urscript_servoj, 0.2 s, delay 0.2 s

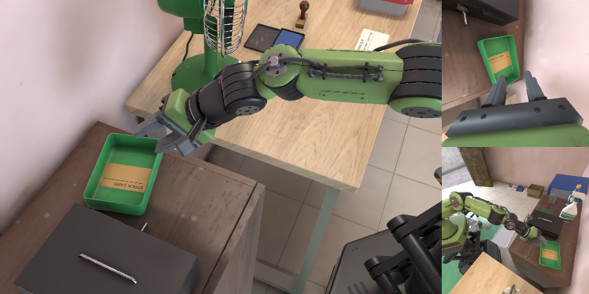R joints 14 62 -34 57 -21 13 116, 651 -311 149, 64 -37 -68, 59 -33 73, 40. Torso joints 175. Camera 716 239 806, -21 -58 -79, -94 34 0
servoj([0.2451, 1.0830, -0.5882, 0.9871, -0.3673, 0.2338, 2.0311])
rq_move(146)
set_torso([0.175])

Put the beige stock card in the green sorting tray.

halt
